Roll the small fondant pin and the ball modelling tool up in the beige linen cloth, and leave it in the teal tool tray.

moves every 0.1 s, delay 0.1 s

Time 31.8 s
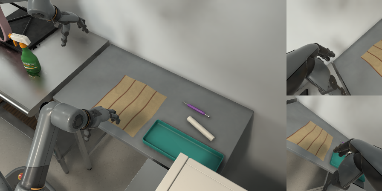C551 R460722393500600500564500577096t517487622i529606624m506607625r482607621e402728317 L428700492500600500435500424096t517513622i529394623m506393625r482393621e326664495

hold
R500497500 L500497500
R500490500e500491500 L500490500e500491500
R500482500e499482500 L500482500e500482500
R499476500e500477500 L499476500e500476500
R499474500e502476500 L499474500e500476499
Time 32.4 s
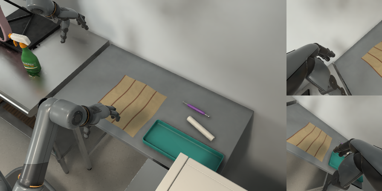C551 R460717393500600500564500577096t517487622i529606624m506607625r482607621e402724317 L428694492500600500435500424096t517513622i529394623m506393625r482393621e326660495

R500475500e502477500 L499475500e500478499
R500479500e500480500 L500479500e500480500
R500483500e498482500 L500483500e500481501
R500489500e496486499 L500490500e500485501
hold
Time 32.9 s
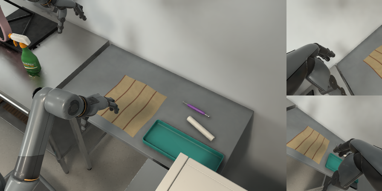C551 R460705393500600500564500577096t517487622i529606624m506607625r482607621e403712317 L428682492500600500435500424096t517513622i529394623m506393625r482393621e326648495

hold
hold
hold
hold
hold
L500499498498500498500
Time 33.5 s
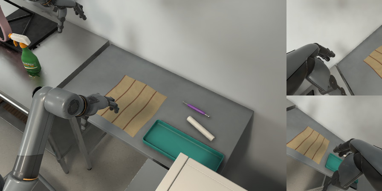C551 R460705392500600500564500577096t517487622i529606623m506607625r482607621e402711317 L428683492500600500435500424096t517513622i529394623m506393625r482393621e326647495

L502501495495500496500
L504502491492499494500e496502504
L506501487488499491500e494503506
L507500484484498489500e490505509
R499500500 L507499481479497487500e489507511
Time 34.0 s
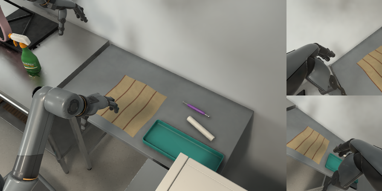C551 R460705392500600500564500577096t517487622i529606623m506607625r482607621e402711317 L430683488509599489436497423096t517513622i529394623m506393625r482393621e324648497

L506495477475496485500e487507512
L505490476471495484500e483510514
L504484475466493483500e483511514
L502477476461491483500e479512515
L499470480456489484500e477513515
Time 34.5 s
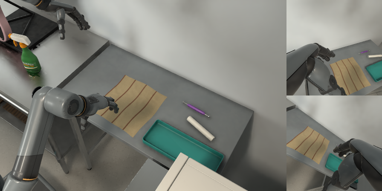C551 R460705392500600500564500577096t517487622i529606623m506607625r482607621e402711317 L435678474538576447439477424096t517513622i529394623m506393625r482393621e316652503

L496463486451487485500e474513515
L493458495446485486500e473514514
L489454506441483488500e471514513
L487453518437482490500e470516512
L484455530433482492500e471516510
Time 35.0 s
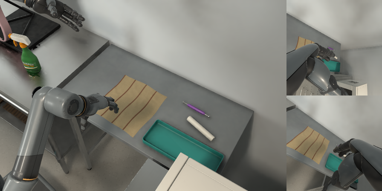C551 R460705392499600500564500577096t517487622i529606623m506607625r482607621e402711317 L433655468567495426444431453096t517513622i529394623m506393625r482393621e303659511

L482462540430483494500e471513508
L481472546428484495500
L481484549429485496500
L481495548430486496500
L482505544432488496500e483506502
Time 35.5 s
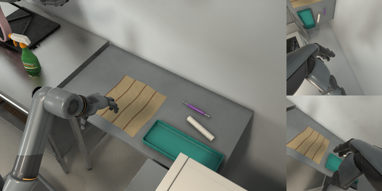C551 R460705393500600500564500577096t517487622i529606623m506607625r482607621e402711317 L423635495576437517437436543096t517513622i529394623m506393625r482393621e287665515

L482513539434489495500e486504501
L482520534437489495500e487505501
L481525528440488494500e490504500
L481529522443488493500e490503500
L481532518446487493500e490502500
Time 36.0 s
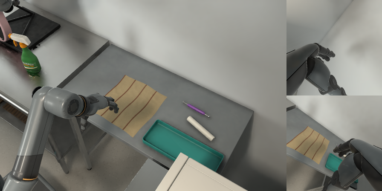C551 R460705393500600500564500577096t517487622i529606623m506607625r482607621e402711317 L414645515562487577423507563096t517513622i529394623m506393625r482393621e281667515

L481533514449486493500e493501499
R500500500 L480533510453484493500e492502500
L480533507457483493500e492500500
L480532504461483493500e494500499
L480530502466483494500e494500499
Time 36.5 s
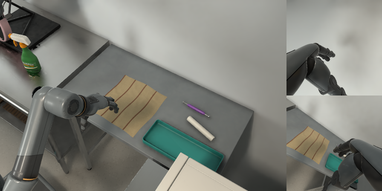C551 R460705393500600500564500577096t517487622i529606623m506607625r482607621e402711317 L401668522542559569419558500096t517513622i529394623m506393625r482393621e275668515

L481528501470483495500e496500499
L482525500474484496500e496499499
L483521499478485497500e495500500
L485519498482487497500e497501499
L487515498486488498500e497499500
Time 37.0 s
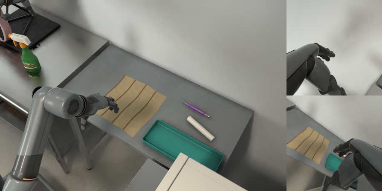C551 R460705393500600500564500577096t517487622i529606623m506607625r482607621e402711317 L391681522532583545431553452096t517513622i529394623m506393625r482393621e272668515

L489511499489490499500
L492508499492493499500
L495506499495496500500
L498502500498498500500
hold
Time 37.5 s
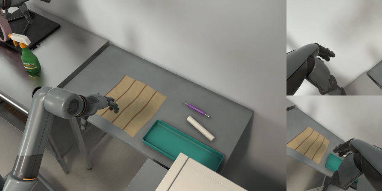C551 R460705393500600500564500577096t517487622i529606623m506607625r482607621e402711317 L386688521529590534441544432096t517513622i529394623m506393625r482393621e271669515

L500500500
hold
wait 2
R500503502
R500509505500501501500e500504504
R499515510500501503500e501508507
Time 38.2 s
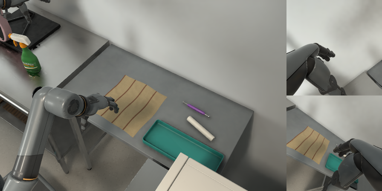C551 R460706393499600500564500577096t517487622i529606623m506607625r482607621e402711317 L386688521528590534442544432096t517513622i529394623m506393625r482393621e271669515

R498520515500501504500e502511510
R496525519499501504500e502514513
R493529524499500504500e501516516
R490533530499500505500e501518519
R485535536499499505500e502519522
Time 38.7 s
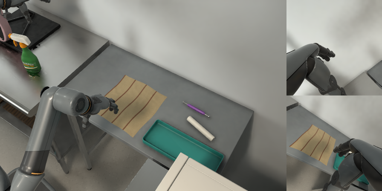C551 R457719403492600499565506576096t517487622i529606623m506607625r482607621e402717323 L386688521528590534442544432096t517513622i529394623m506393625r482393621e271669515

R480535541499498504500e501520525
R474534546499497504500e501521528
R468532550499496503500e500520530
R462529553499494502500e500519532
R456524554499493501500e499517534
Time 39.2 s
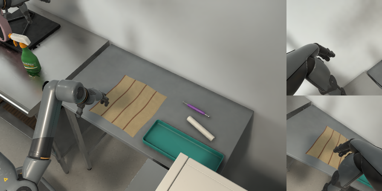C551 R443737428484599495560514579096t517487622i529606623m506607625r482607621e403728337 L386688521528590534442544432096t517513622i529394623m506393625r482393621e271669515

R451520554500492499500e497516535
R447515552501492498500e496514534
R444511549501491497500e496511533
R443506544502490497500e496509532
R443503539503490496500e495508530
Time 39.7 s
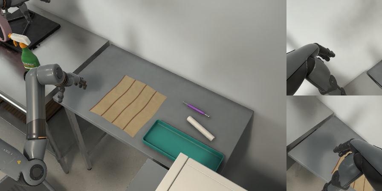C551 R416746456488599493547512587096t517487622i529606623m506607625r482607621e402736356 L386688521528590534442544431096t517513622i529394623m506393625r482393621e271669515

R445500532503491496500
R449497526503491496500
R454496521504492496500
R461497516504493497500
R468497512503494497500
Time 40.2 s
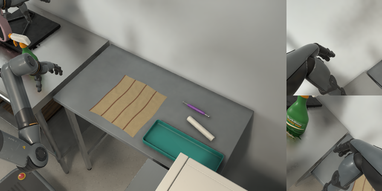C551 R388745471497600497533504594096t517487622i529606623m506607625r482607621e400739371 L386688521528590534442544431096t517513622i529394623m506393625r482393621e271669515

R477497508502496498500
R485498504502498499500
R493500502501499500500
hold
hold
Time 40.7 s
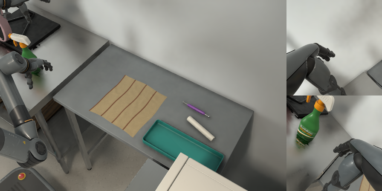C551 R379744474500600500528500596096t517487622i529606623m506607625r482607621e398739376 L386688521528590534442544432096t517513622i529394623m506393625r482393621e271669515

hold
B500500497
B500500491
B500500481
B500500470
R501499498 L502500498 B500500461
